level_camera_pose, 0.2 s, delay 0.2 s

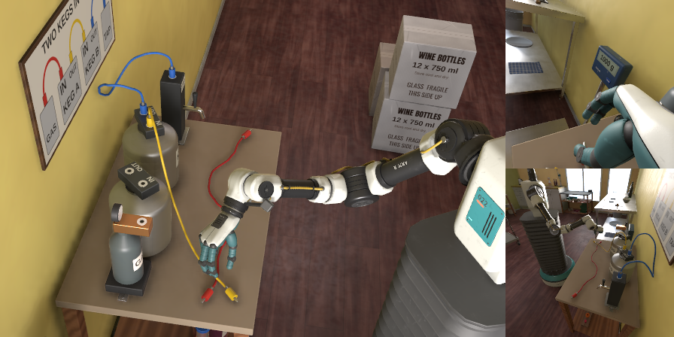R 6 1275 983, 10 91 -41, -76 -20 -62, 37, tips 15 21 124, 24 73 125, 6 73 125, -10 40 66, -21 39 60. Base. Camera 2163, 5 69 73, 100 -7 0
R501819496510591459424480438037t500500500i500500500m500500500r500500500l500500500 B500500500

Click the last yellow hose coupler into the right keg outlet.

R503830507517589458421487440037r500500499
